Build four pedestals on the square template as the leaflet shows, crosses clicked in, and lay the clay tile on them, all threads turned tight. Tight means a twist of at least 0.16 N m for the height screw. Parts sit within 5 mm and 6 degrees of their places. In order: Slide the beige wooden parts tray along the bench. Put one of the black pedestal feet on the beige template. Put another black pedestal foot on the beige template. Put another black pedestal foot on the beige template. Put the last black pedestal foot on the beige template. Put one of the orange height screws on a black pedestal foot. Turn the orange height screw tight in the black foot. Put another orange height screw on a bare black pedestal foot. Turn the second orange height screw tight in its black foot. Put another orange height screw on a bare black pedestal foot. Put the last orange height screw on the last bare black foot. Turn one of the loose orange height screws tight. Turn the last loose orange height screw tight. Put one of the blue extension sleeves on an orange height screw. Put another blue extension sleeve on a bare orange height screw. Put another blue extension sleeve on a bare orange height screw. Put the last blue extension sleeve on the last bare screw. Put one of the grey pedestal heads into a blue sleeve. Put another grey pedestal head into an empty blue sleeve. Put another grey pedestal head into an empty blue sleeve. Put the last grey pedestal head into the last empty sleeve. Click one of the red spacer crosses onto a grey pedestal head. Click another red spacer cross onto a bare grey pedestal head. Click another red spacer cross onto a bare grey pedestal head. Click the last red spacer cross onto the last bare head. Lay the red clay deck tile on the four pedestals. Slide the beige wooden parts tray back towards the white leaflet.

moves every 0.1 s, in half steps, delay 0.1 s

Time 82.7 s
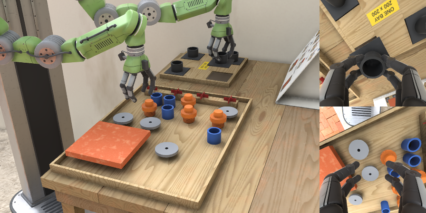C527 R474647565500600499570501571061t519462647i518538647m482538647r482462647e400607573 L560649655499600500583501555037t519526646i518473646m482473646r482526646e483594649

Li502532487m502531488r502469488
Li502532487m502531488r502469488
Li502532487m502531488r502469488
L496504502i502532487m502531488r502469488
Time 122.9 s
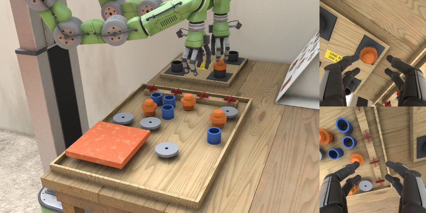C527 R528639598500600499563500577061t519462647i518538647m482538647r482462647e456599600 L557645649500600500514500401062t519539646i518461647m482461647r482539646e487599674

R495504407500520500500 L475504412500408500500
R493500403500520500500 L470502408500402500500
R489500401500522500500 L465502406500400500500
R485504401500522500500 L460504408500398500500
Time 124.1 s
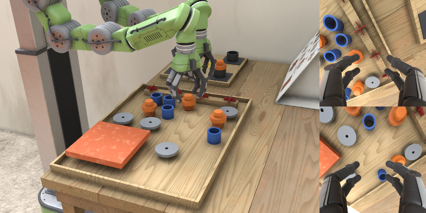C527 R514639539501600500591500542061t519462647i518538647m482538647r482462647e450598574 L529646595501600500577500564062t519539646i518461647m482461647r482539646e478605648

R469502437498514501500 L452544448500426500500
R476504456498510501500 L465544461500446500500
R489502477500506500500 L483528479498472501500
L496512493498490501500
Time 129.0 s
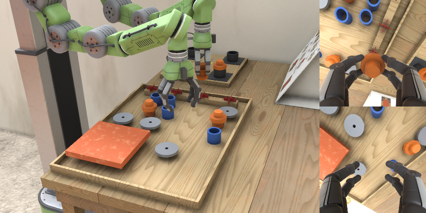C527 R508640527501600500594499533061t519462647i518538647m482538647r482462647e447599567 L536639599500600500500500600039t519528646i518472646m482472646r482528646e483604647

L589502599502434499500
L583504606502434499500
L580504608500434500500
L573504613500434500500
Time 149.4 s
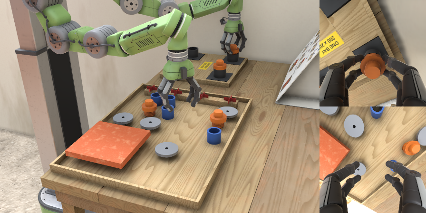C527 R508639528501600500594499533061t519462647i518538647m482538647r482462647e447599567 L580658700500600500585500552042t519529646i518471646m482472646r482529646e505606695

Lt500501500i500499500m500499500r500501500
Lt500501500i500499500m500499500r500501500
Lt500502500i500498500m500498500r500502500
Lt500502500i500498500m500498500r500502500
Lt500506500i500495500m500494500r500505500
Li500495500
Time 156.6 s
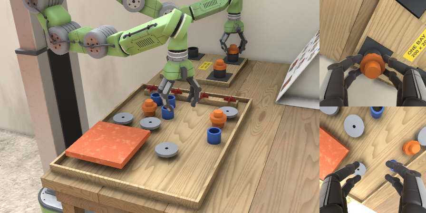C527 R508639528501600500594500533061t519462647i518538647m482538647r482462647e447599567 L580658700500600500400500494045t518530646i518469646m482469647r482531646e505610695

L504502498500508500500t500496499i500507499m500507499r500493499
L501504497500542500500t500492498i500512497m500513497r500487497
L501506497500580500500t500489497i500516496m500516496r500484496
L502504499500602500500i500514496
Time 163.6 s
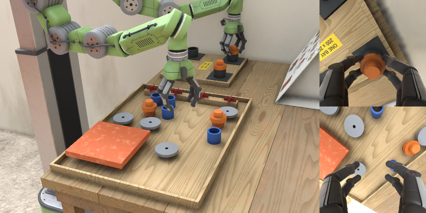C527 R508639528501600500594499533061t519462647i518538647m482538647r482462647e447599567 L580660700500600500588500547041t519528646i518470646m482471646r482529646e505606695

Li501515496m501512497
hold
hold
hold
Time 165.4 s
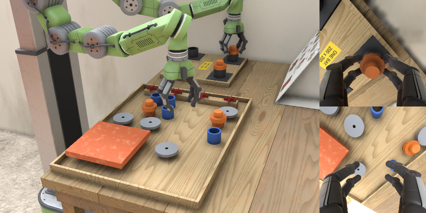C527 R508639528501600500594500533061t519462647i518538647m482538647r482462647e447599567 L580659700500600500594500533052t520533646i518465646m482467646r482533646e505606695

L504486498t499504500i500497500m500495500
L504474498
L504456498
L502446495r500501500
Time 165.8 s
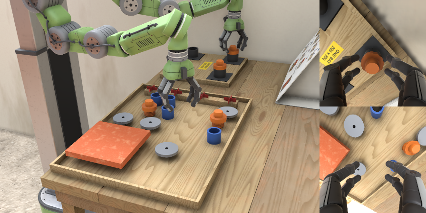C527 R508639528501600500594500533061t519462647i518538647m482538647r482462647e447599567 L580655700500600500595500533062t519539646i518461646m482461646r482538646e505605695

R499502494500502500500 L500450473500496500500
R496504487 L499466447500490500500
R490504480500504500500 L494482414501484502500
R489504477500506500500 L487496393501480502500
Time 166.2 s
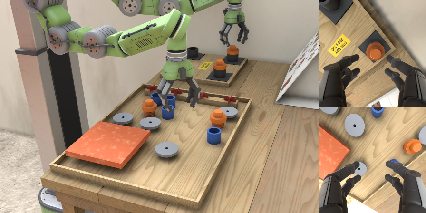C527 R507639526501600500595499532061t519462647i518538647m482538647r482462647e447599567 L580646693500600500593500537062t519539646i518461646m482461646r482539646e506601693

R488504475500506500500 L480502376500476500500
R485504474501506502500 L474504370500474500500
R485502474501506502500 L467504369500474500500
R485502474500506500500 L460504373498476501500
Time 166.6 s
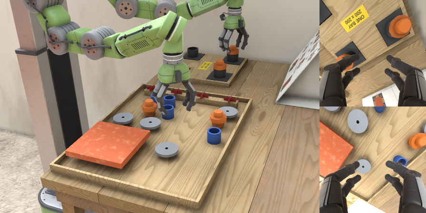C527 R504639521500600500596500527061t519462647i518538647m482538647r482462647e445599564 L574645667501600501585499553062t519539646i518461646m482461646r482539646e503604681

R482504473500506500500 L453504376498476501500
R482504473500508500500 L449502378498474501500
R483502475500508500500 L443504383501474502500
R483502475500506500500 L438502388499474503500
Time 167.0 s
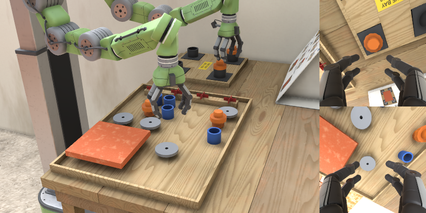C527 R500639516500600500597500522061t519462647i518538647m482538647r482462647e443599562 L564645642501600500574499567062t519539646i518461646m482461646r482539646e497607669

R483504475498506501500 L433504390498476501500
R481504476498506501500 L428502395498476501500
R481502476500506500500 L422504400501474502500
R481502476500506500500 L419504404500474500500
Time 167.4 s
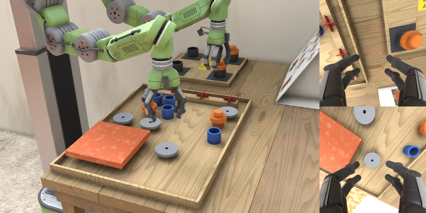C527 R496640511500600499598500518061t519462647i518538647m482538647r482462647e441600560 L549645620500600500560500580062t519539646i518461646m482461646r482539646e490610658

R481502476500508500500 L415504408498476501500
R482504477500508500500 L411504414498476501500
R482502477500506500500 L408504421499474503500
R481502476501506502500 L406504426499474503500
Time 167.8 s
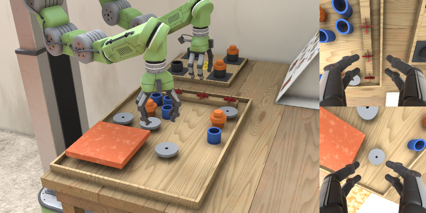C527 R491640507501600500599499513061t519462647i518538647m482538647r482462647e439600558 L530645601501600500545499590062t519539646i518461646m482461646r482539646e480611650

R482502477501506502500 L403502429499474503500
R481502478500506500500 L399504436500474500500
R479504479498506501500 L396504442500474500500
R481502478498506501500 L395506449498476501500
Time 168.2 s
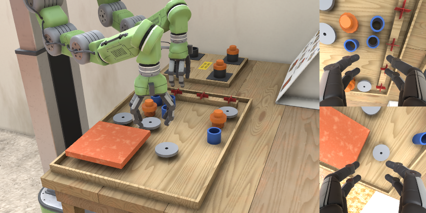C527 R487639502500600500600500509061t519462647i518538647m482538647r482462647e438599555 L509645587501600500527499596062t519539646i518461646m482461646r482539646e469611645

R481502480500508500500 L398520456499476503500
R484502481500506500500 L406536463499478503500
R488504486500504500500 L424544473499482503500
R492502488500504500500 L445542483499488503500
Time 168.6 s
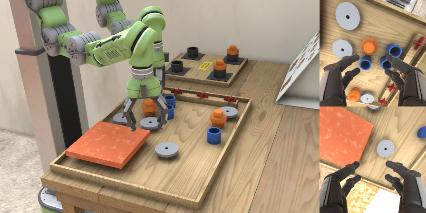C527 R482640498500600500600500504061t519462647i518538647m482538647r482462647e435600554 L487650578501600500510500599062t519539646i518461646m482461646r482539646e459614643

L471528492500494500500
L493512499500498500500
R503502501
hold
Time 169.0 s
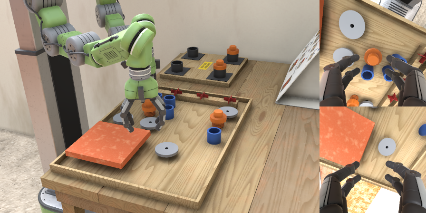C527 R481639497501600500600499503061t519462647i518538647m482538647r482462647e435600553 L482654577501600500506500600062t519539646i518461646m482461646r482539646e455619643

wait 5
L503502501
hold
hold
L500508500
L500516500
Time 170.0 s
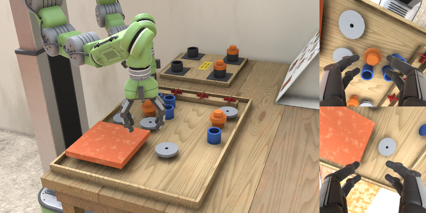C527 R481639497501600500600499503061t519462647i518538647m482538647r482462647e435600553 L482654577500600500506500600062t519539646i518461646m482461646r482539646e455619643

L500534500e495514509
L503550501t500497500i500503500m500503500r500497500e493516512
L503552501t500495500i500505500m500505500r500495500e491516513
L503542501e492518511
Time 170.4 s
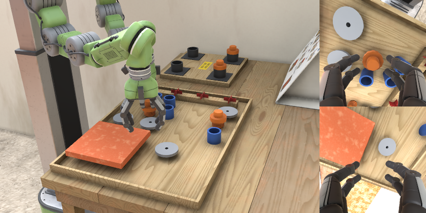C527 R481639497501600500600499503061t519462647i518538647m482538647r482462647e435600553 L481661577500600500506500600059t519538646i518462646m482462646r482538646e455622644

L502526499t500496500i500505500m500505500r500495500
Lt500496500i500505500m500505500r500495500
Lt500496500i500505500m500505500
Lt500496500i500505500m500505500r500496500
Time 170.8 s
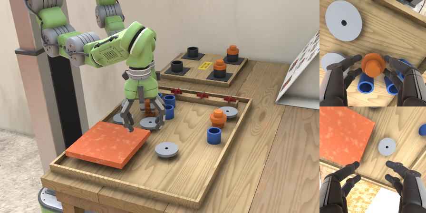C527 R481639497501600500600499503061t519462647i518538647m482538647r482462647e435600553 L481665577500600500506500600048t519532646i518468646m482467646r482532646e454624645

Lt500496500i500505500m500505500r500496500
Lt500500501i500501500m500501500r500499500
L503500501t500492498i500513497m500513497r500487497
R504500500 L503486501t500483495i500525492m500525492r500475492
R504498500 L503466501t500476491i500533487m500533487r500467487
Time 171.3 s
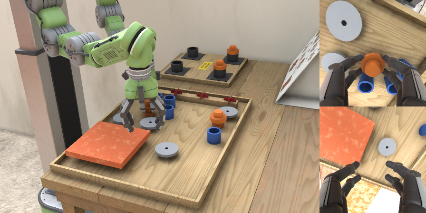C527 R481639497501600500600499503061t519462647i518538647m482538647r482462647e435600553 L481665577500600500506500600042t519530646i518471646m482471646r482530646e454624645

L502442499t500478492m500532488
L502428499i500531488r500468488
R503502501 L504420500t499479493
R503502501500496500500t500499500m500501500r500499500 L504422500
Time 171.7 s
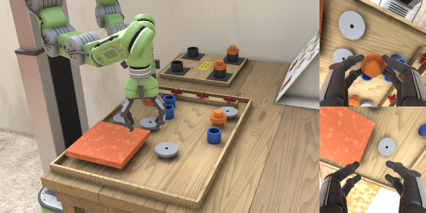C527 R481639497501600500600499503061t519462647i518538647m482538647r482462647e435600553 L481652577500600500506500600039t520528646i518472646m482472646r482528646e455618644

R507502496498480501500 L503436501
R512502492498460501500 L503454501
R515502486500436500500e499496498 L503478501e494454510
R520502481500416500500
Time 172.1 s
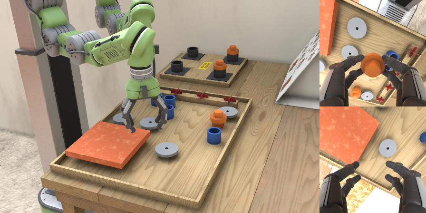C527 R482639496500600499597500523062t519461647i518538647m482539647r482461647e435599552 L481639577500600500506500600039t519528646i518472646m482472646r482528646e455606643

R523502478499402503500 L502502499
R523502478499394503500
R524500477500392500500
R523502478499394498500
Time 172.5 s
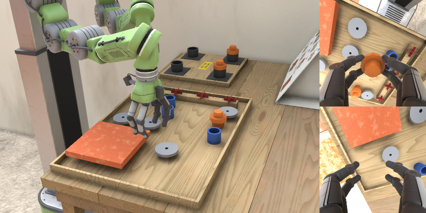C527 R486639491499600500559500581062t519461647i518538647m482539647r482461647e439593549 L481639577500600500506500600039t519528646i518472646m482472646r482528646e455603644

R523500478499398498500
R521500479500406500500
R518500482498424501500
R514502488497444499500e504496494
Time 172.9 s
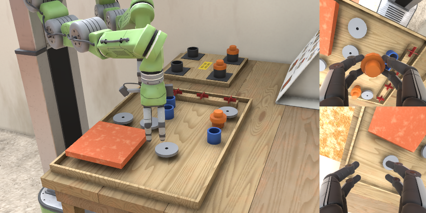C527 R490639487500600500492500600062t519461647i518538647m482539647r482461647e442586545 L481639577500600500506500600039t519528646i518472646m482472646r482528646e455603644

R509502496499468498500e499508498
hold
hold
hold
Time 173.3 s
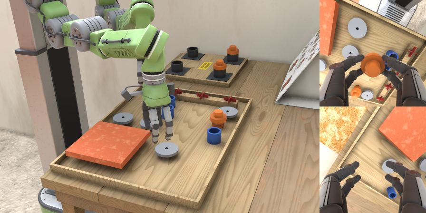C527 R491639486500600500472500596062t519461647i518538647m482539647r482461647e442585544 L481639577500600500506500600039t519528646i518472646m482472646r482528646e455603643

R504504500 B500500501
B499501508
B496502522
B493503540
B489504555
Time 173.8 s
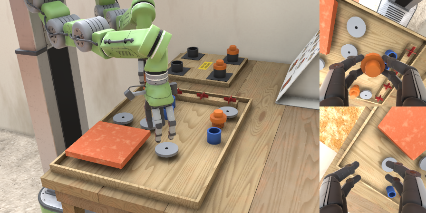C527 R494639488501600500471500596062t519461647i518538647m482539647r482461647e444585546 L483639579500600500504500600039t519528646i518472646m482472646r482528646e455603645

B487505566
B485505572
B485505574
B485505573
